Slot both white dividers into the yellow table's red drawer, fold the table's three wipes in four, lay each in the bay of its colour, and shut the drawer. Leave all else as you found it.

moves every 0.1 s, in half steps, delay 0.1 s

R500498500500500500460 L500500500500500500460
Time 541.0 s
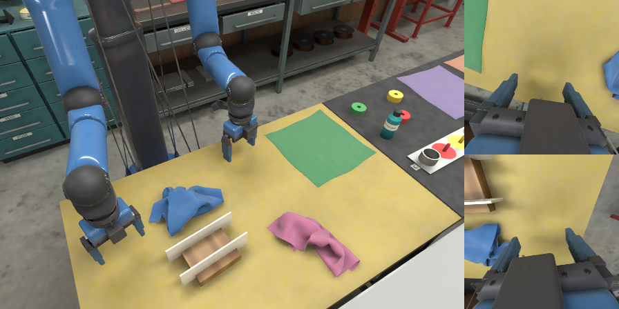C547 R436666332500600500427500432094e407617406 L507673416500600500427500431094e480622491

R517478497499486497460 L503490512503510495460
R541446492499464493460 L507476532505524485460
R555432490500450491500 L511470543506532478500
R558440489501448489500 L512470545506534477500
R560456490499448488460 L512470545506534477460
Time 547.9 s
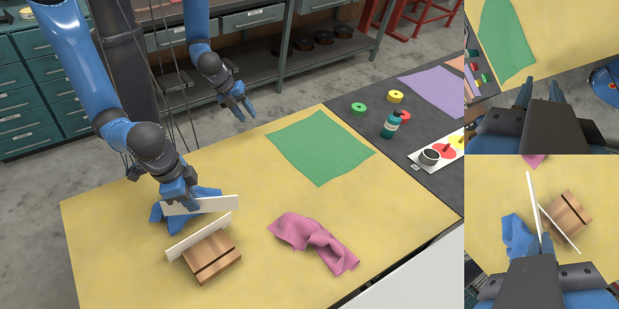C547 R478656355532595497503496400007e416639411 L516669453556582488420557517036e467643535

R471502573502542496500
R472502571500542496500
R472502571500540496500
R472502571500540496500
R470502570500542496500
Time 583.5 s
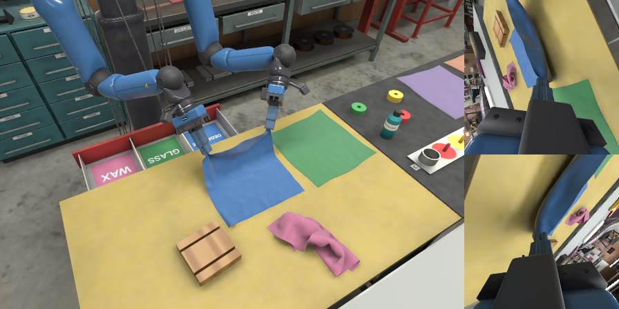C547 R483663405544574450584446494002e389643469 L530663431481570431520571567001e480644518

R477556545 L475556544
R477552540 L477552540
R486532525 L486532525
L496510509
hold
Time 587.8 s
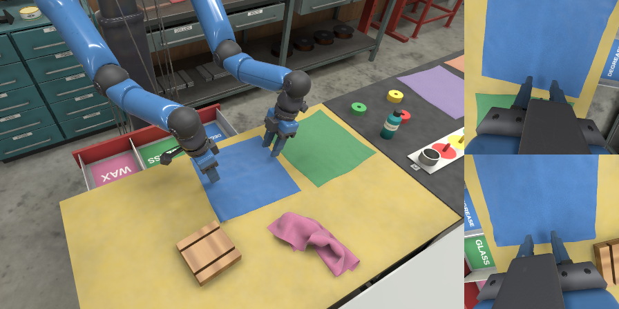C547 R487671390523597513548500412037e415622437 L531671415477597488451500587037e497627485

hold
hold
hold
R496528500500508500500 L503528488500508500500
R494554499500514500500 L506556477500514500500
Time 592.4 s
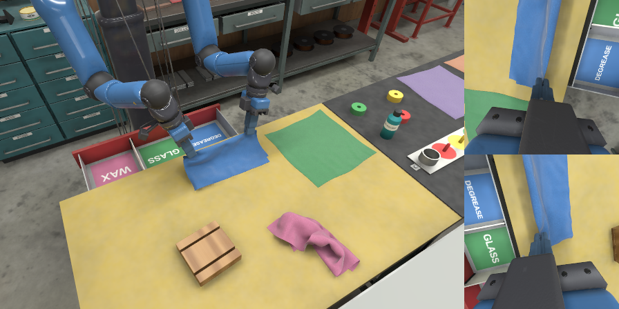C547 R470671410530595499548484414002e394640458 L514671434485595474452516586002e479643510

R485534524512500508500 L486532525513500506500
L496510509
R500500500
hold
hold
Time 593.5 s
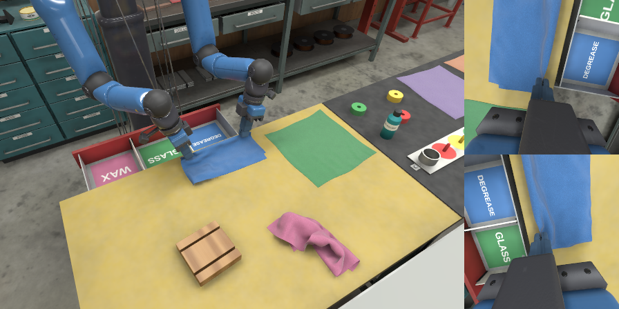C547 R466678416525597508548495413002e392641460 L511678441480597483451505587002e477643512

hold
R500500500500500500526 L500500500500500500526
hold
hold
hold
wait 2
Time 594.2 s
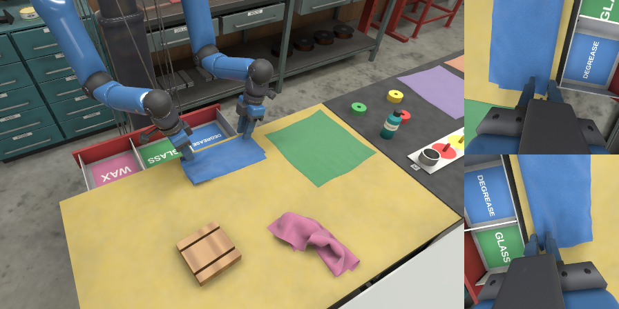C547 R467678416525597508548495413026e392641460 L511678441480597483451505587028e477643512

hold
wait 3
R484466491492500494504 L509466504491494496521
R471436482487500490500 L516436503485484493500
R473442481493502490500 L503442493491468496500
R483464479503502495500 L487464476499452502500
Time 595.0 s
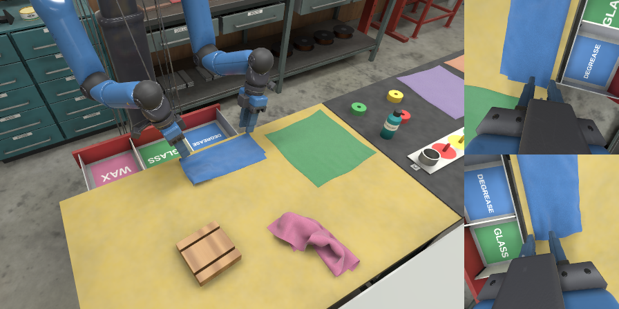C547 R463670413530595503548488413032e389642461 L513670441485596475444512582028e477644514

R488478474507502494500 L480480467502446505500
R488486474509502495500 L481488465502444505500
R487492476509502495500 L482494467502444505500
R486496478509504495500 L481498469502444505500
R486496478509504495500 L478498470502444505500
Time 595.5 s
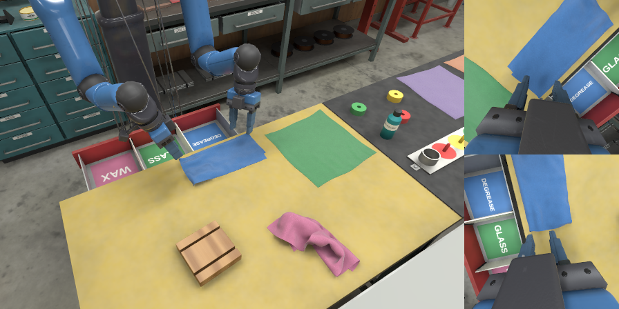C547 R459665407535593508545491411032e389641457 L508665432495596472410508543049e475643512

R487496476507502494500 L478498470502444505500
R487496476507502494500 L479500468502444505500
R487496476509502495500 L479500468502444505500
R487496476509502495500 L478500470502444505500
R487496476506502496500 L478504470502444505500
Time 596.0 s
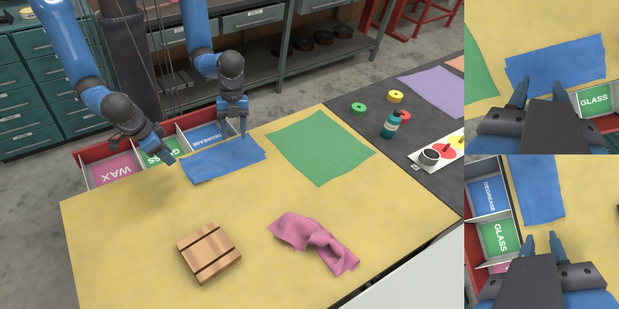C547 R455664400539591515543496410032e388640452 L502665424506596474400503491049e473643507

R483492470506504496500 L474516461502444505500
R480488467507504494500 L469526457500448504500
R487492476 L478518472501468503500
R495498491503500499500 L491506491
L500500500
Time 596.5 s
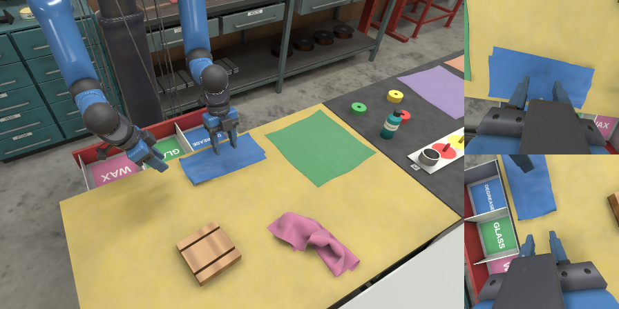C547 R451662393543588519541500409032e388638447 L496670415512597480413501452049e471641500

L501500503497500501500
hold
L500498500500500500500
L500504500
L495530506
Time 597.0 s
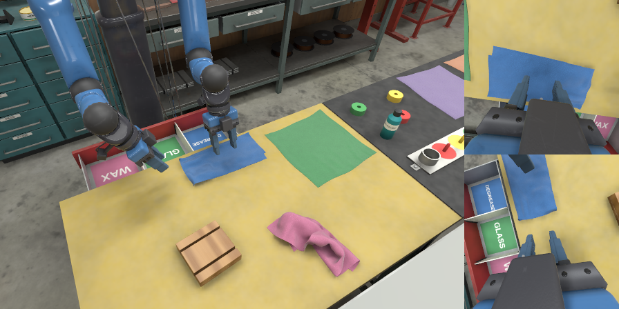C547 R452662393543588519541500409032e388638446 L496670415512597479413500451049e471641500

L491556511500498500500
L493556510
R499498502 L497540505
L499520502
L500506500
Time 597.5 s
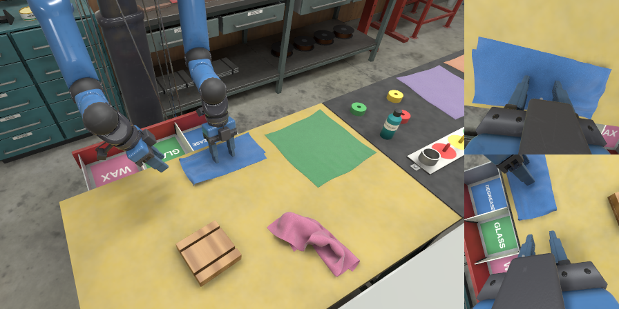C547 R451662393543588519541500409032e388638446 L495681417512597479413500451049e470642505

L500504500500500500490
L500504500500500500490
L500504500500500500490
L500504500500500500490
L500504500500500500490
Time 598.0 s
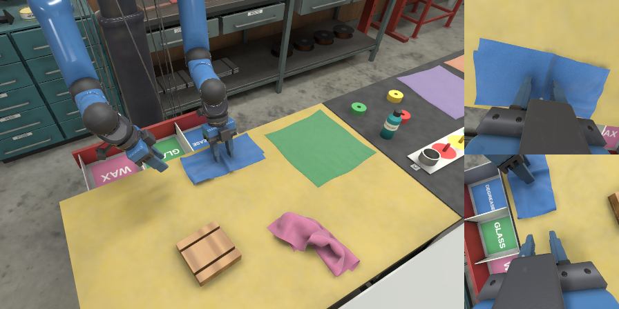C547 R451662393543588519541500409032e388638447 L495681417512597479413500451033e470642505

L500504500502500501490
L499504502502500501490
L501504503500500500490
L502504501500500500490
L502504501500500500494
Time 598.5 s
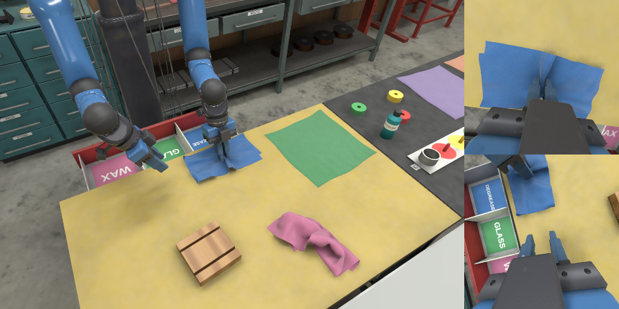C547 R451662393543588519541500409032e388638447 L495681417512597479413500451011e470642505

L500504500500500500494
L500504500500500500495
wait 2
L501504503500500500540
hold
L500504500
hold
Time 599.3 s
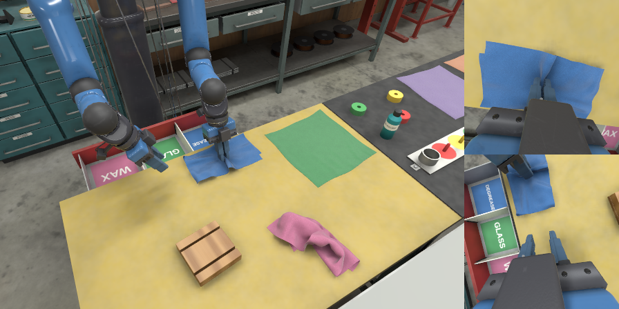C547 R451662393543588519541500409032e388638447 L495681417512597478413500451009e470642505

hold
hold
hold
hold
L502496501
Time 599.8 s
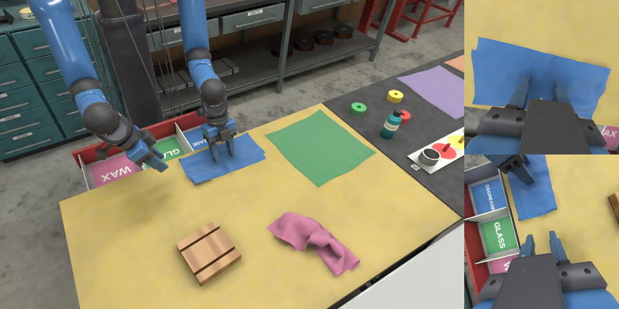C547 R451662393543588519541500409032e388638447 L495681416512597478413500451048e470642505

L501486503
L498484499
L493494497
L493506497
L496514498
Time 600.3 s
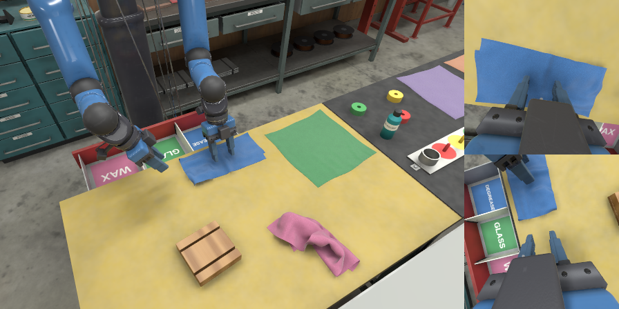C547 R451662393543588519541500409032e388638446 L494679416512597479413500451049e470642504

L498514499
hold
hold
L500504500502500501490
L500504500502500501490
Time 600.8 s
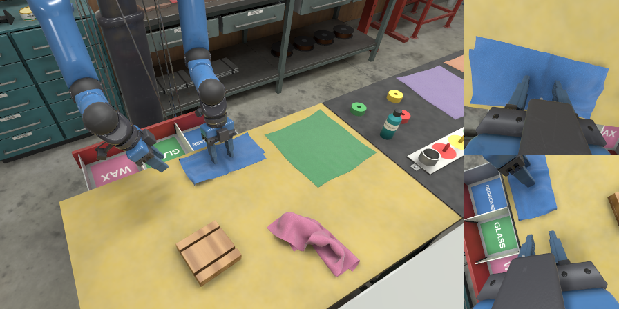C547 R451662393543588519541500409032e388638446 L494681416512597479413500451049e469642505

L500504500500500500490
hold
L499504502500500500490
L499504502500500500490
L499504502500500500490
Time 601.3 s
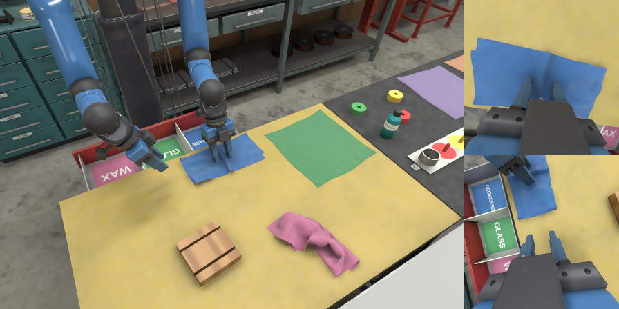C547 R451662393543588519541500409032e388638447 L494681416512597479413500451035e470642504

L502504501500500500490
L502504501502500501490
L500504500502500501490
L500504500500500500490
L499502502500500500495
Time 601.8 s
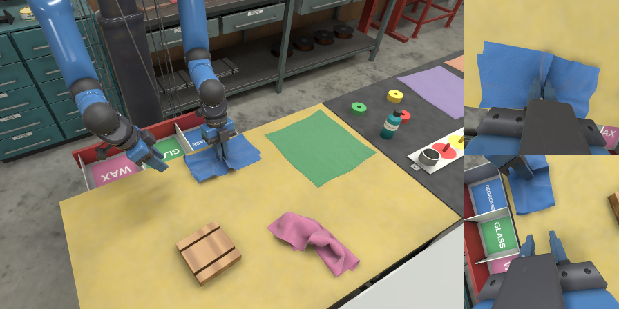C547 R451662393543588519541500409032e388638447 L494681416512597479413500450010e470642504

L499504502500500500495
hold
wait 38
L499460502504500502500
L497414501
L492396503498500499500
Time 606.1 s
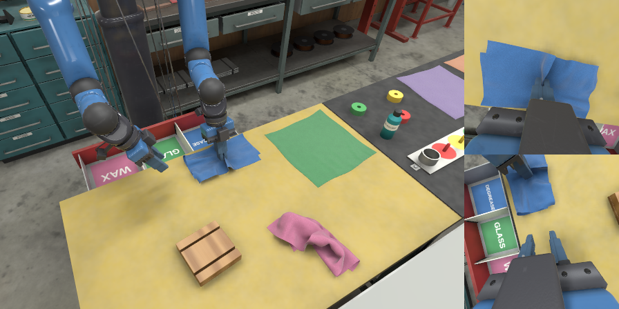C547 R451662393543588519541500409032e388638447 L494678416511597480413500450003e470642503

L486398511493500497500
L476406520484500492500
L468416527478500490500
L455442536482502492500
L444468545485502493500
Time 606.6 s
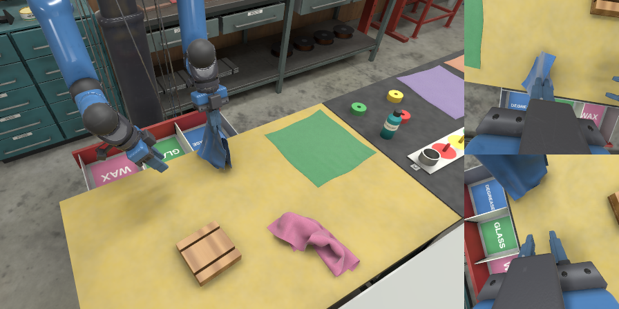C547 R451662393543588519541500409032e388638446 L488652420516594469413499451003e468642503

L432494552489500495500
L425512558493500497500
L421522561498500499500
L421528562505500503500
L421534561508500506500
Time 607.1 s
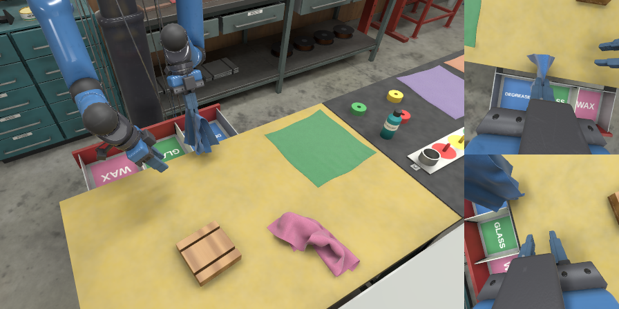C547 R451662393543588519541500409032e388638446 L470651434520590461413498451003e463646521

L425540558510500507500
L434556551515502507500
L448568542519502507500
L469546523515500505500
L490516507
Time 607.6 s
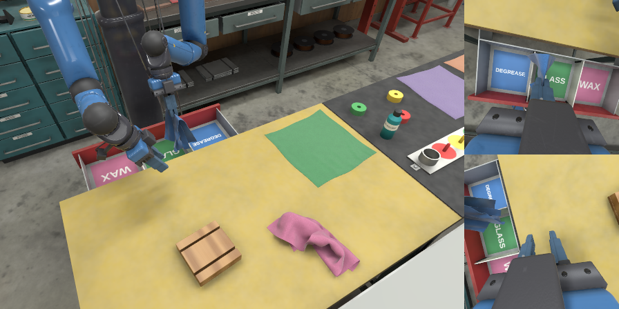C547 R451662393543588519541500409032e388638446 L451664449516595472413500452003e465646532

hold
hold
hold
hold
hold
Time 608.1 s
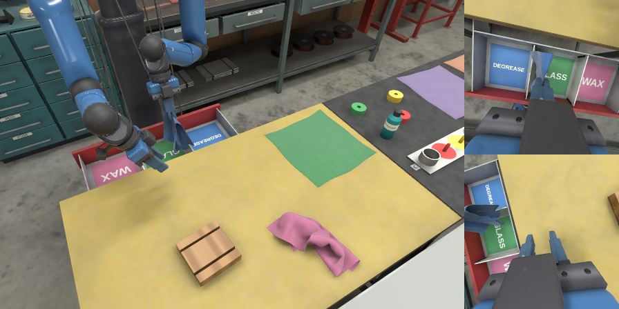C547 R451662393543588519541500409032e388638446 L450667450515596475413500451003e465646532

hold
hold
hold
hold
hold
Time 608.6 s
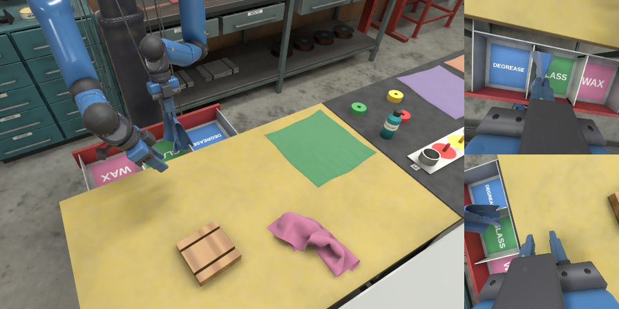C547 R451662393543588519541500409032e388638447 L450666450515596475413500451003e465646532

hold
hold
hold
hold
hold
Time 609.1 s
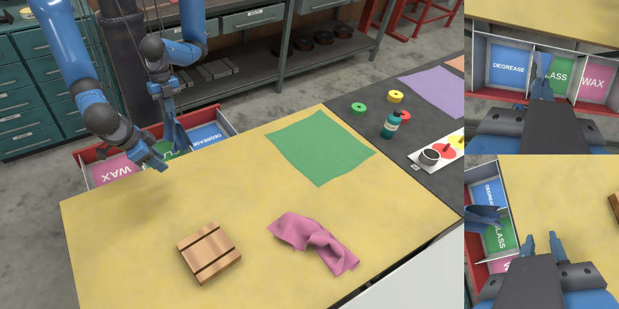C547 R451662393543588519541500409032e388638447 L450666450515596475413500451003e465646532

hold
hold
hold
hold
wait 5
L525512514506500505500
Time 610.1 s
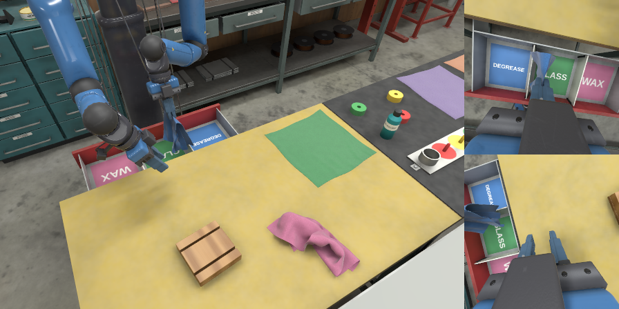C547 R451662393543588519541500409032e388638447 L450666450515596475413500451003e465646532

L550526525512500508500
L559532529514500509500
L559534529513500506500
L555538528507500503500
L551540528
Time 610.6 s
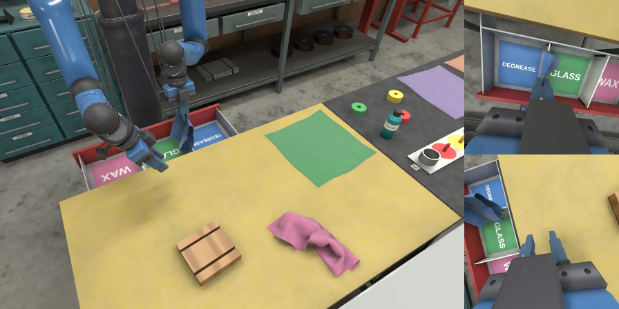C547 R451662393543588519541500409032e388638447 L462673456509598484413500451003e465646539

L550542530
L551542528
L549542527
L546542525
L544544525
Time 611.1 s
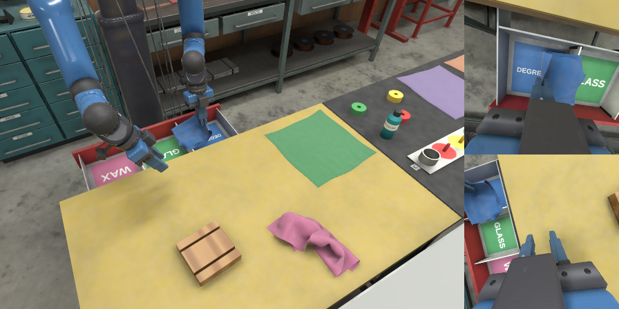C547 R451662393543588519541500409032e388638447 L476685463508599485413499451003e461644550

L540542523
L535544520
L532544517
L525544514
L517542510
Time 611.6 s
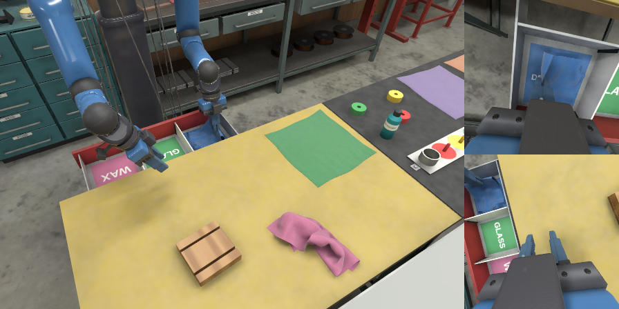C547 R451662393543588519541500409032e388638447 L486697469508599485413499451003e456642554

L510526507
hold
hold
hold
hold
L500500500500500500525
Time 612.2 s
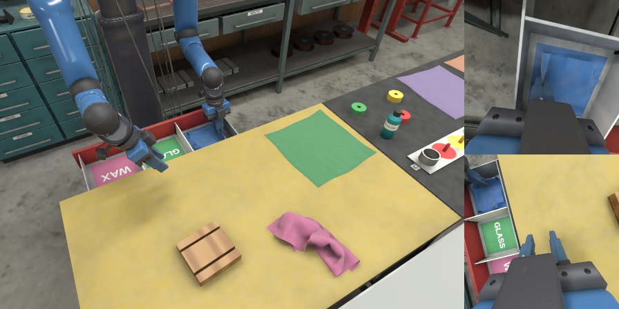C547 R451662393543588519541500409032e388638447 L489703471508598485413500451003e454642554

hold
hold
hold
hold
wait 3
L500454500
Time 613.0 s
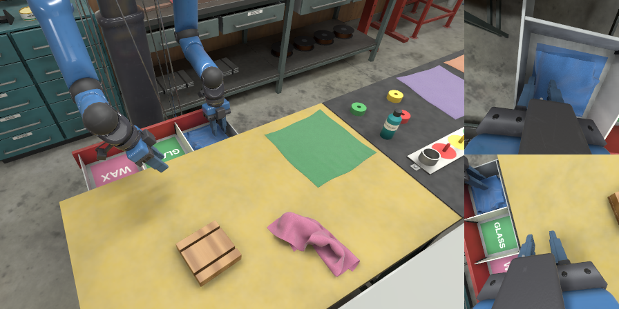C547 R451662393543588519541500409032e388638447 L489703471508598485413500451028e454642554

L500408500
L502392496
L503396488501500498471
L511410466495502496500
L521426439491502496500
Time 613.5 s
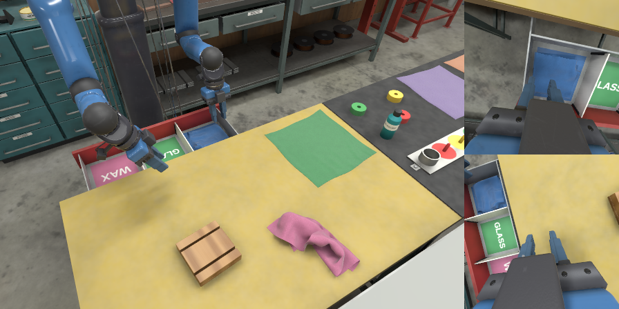C547 R451662393543588519541500409032e388638447 L489682470509598484413500451028e455643551

L529436423486502496500
L531442413485504493500
L533452409485504493500
L533462405484502492500
L536476402482502492500
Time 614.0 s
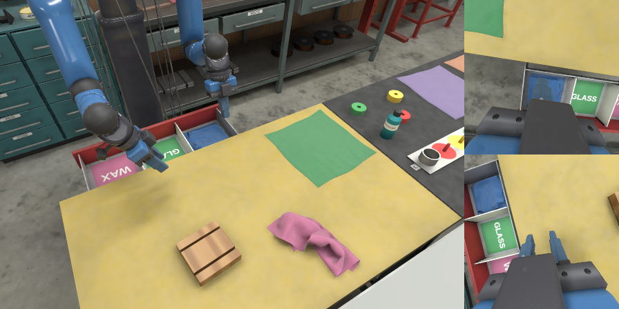C547 R451662393543588519541500409032e388638447 L497665449513595473411499454000e463646531

L538486399482504492500
L539492397482504492500
L537496396482504492500
L537498396482504492500
L537498396480504491500
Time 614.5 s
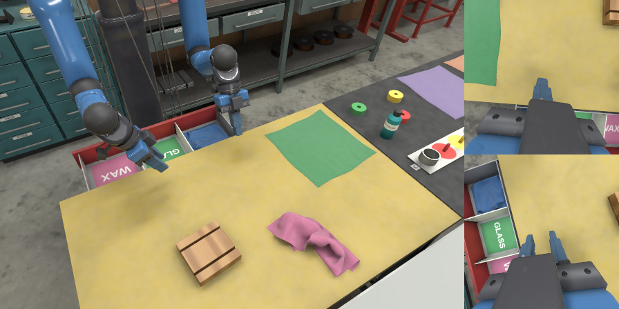C547 R451662393543588519541500409032e388638447 L507661420519588457410499457000e470644513

L536496398480504491500
L536496398480504491500
L537498396480504491500
L537500396482504492500
L537506400482504492500
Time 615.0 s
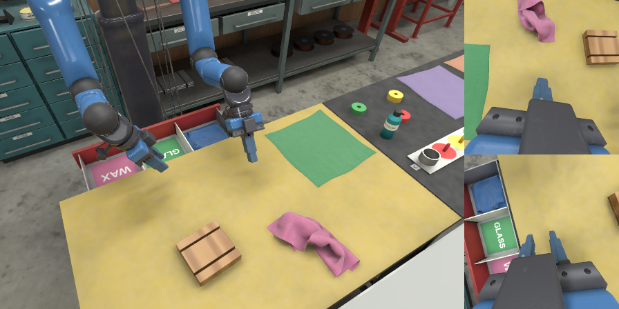C547 R451662393543588519541500409032e388638447 L518660391524578442408499461000e476639497

L536516402484502492500
L535526406485502493500
L533532409489502495500
L530536421491502496500
L525534432493502497500
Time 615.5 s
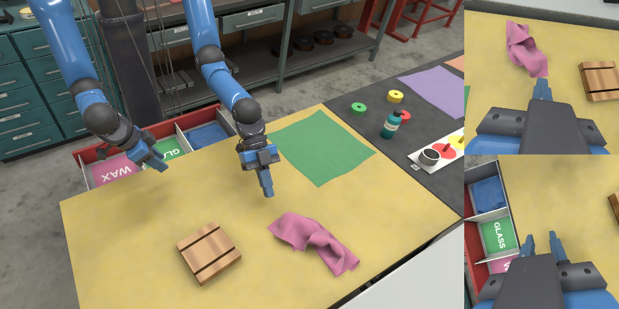C547 R451662393543588519541500409032e388638447 L527666364527568432407500463000e483628479

L521530446495502497500
L512516470496500498500
hold
hold
hold
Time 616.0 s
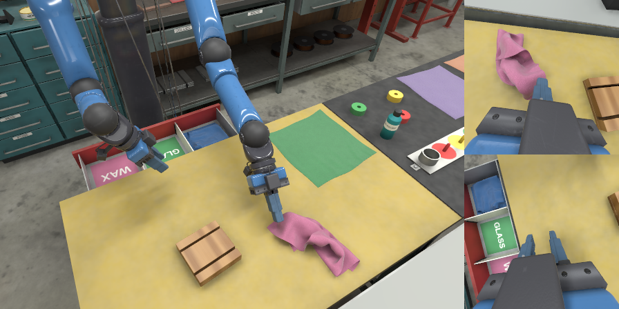C547 R451662393543588519541500409032e388638447 L532671352528564429407500464000e488616467

hold
hold
L500502500
hold
L499500502
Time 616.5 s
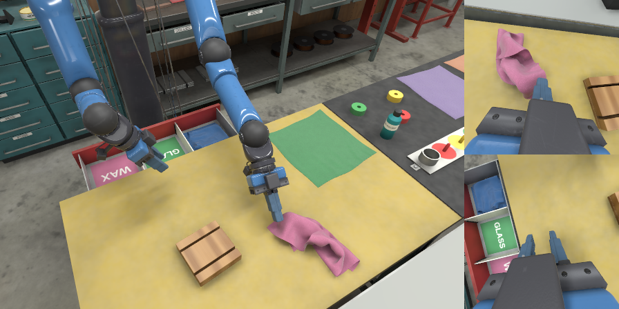C547 R451662393543588519541500409032e388638447 L532672352528565429407500464000e488617467

hold
hold
L500504500
L498522499
L498540499
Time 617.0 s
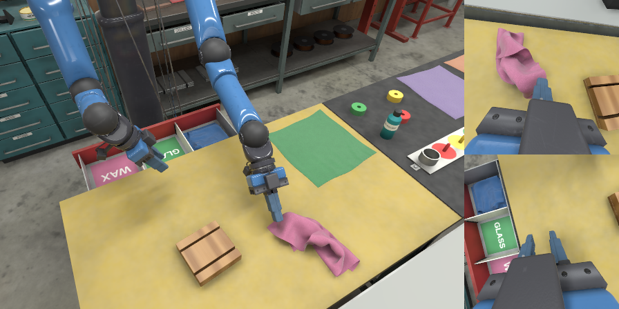C547 R451662393543588519541500409032e388638447 L532672353528564429407500464000e488617467

L497540501
L495526502
L468514512505504503500
L437508526513506506500
L422508539517504506500
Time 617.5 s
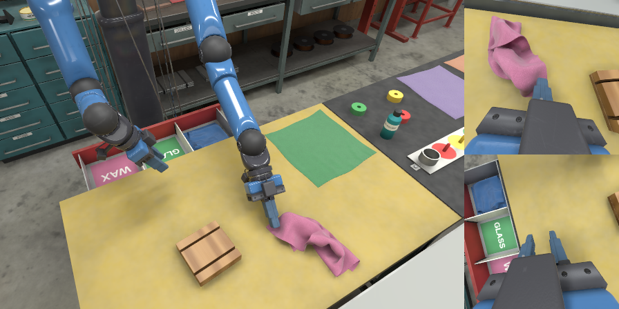C547 R451662393543588519541500409032e388638446 L529680353527565429406500465000e487615466

L419508546517502506500
L418508553515502505500
L416508558515502507500
L417508561513500506500
L417508561512500503500
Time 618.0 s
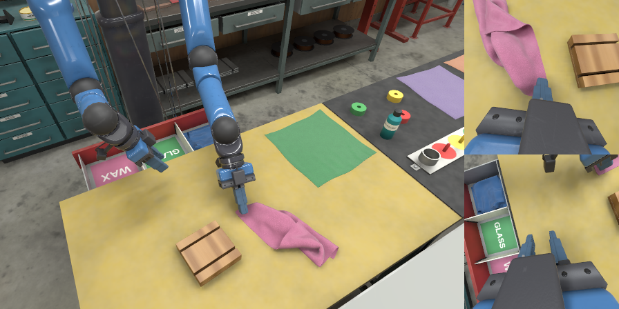C547 R451662393543588519541500409032e388638446 L507680365521575438405500467000e476630479

L415508560510500502500
L418508559507500503500
L418508559507500503500
L423508557
L452506537504500502500
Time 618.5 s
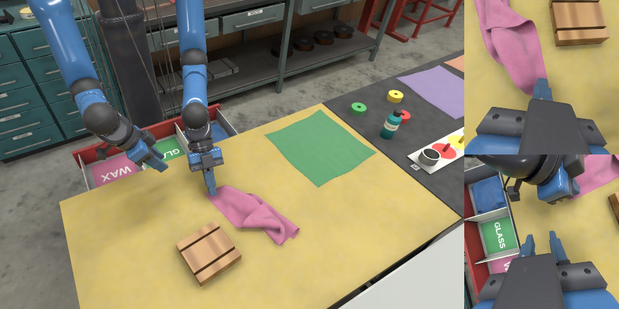C547 R451662393543588519541500409032e388638446 L485680381520580443406500467000e467639494

hold
hold
L499506502
hold
R501500498500500500533 L499500502502500501540
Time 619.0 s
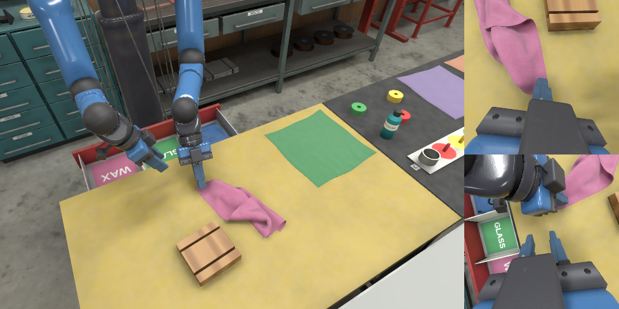C547 R451662393543588519541500409032e388638447 L479680386520580444406500467000e465640498

R503500499 L502468501503504499540
R507500499500502500500 L507432499501510494540
R514502498500510500500 L520430496499524484540
R522504495499516497500 L529450494498538475528
R527504495499518497500 L534466494498546471500
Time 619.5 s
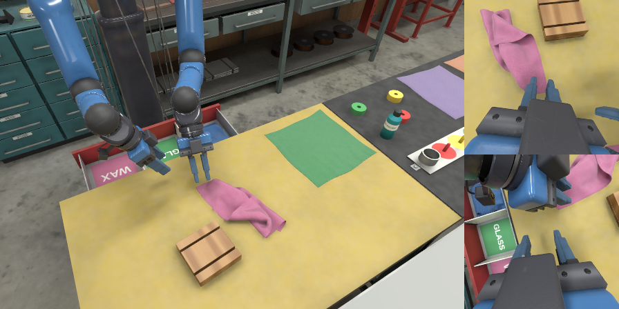C547 R453662393544588518537500407056e388638447 L481670385519579442403506476029e466640497

R527502495501518498500 L536474493499548469500
R528502493502518496500 L536484493497548468500
R526500492500518496500 L534492494497548468500
R525500494499518497500 L534498494499548469500
R527500495499518497500 L534500494499548469500
